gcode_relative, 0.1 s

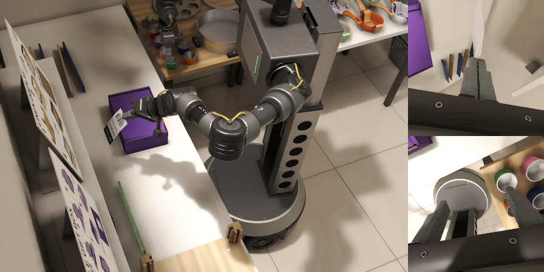R 404 -227 188, 0 0 -100, 0 -100 0, 80. L 609 154 261, 70 -38 -61, 69 13 71, 0. Base. Camera 681 1334 1675, -18 -59 -79, -98 21 6

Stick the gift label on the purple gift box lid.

T2 G91 G1 X-9.3 Y-26.9 Z-0.4 A0.1 B0.2 C-0.3 S0.0
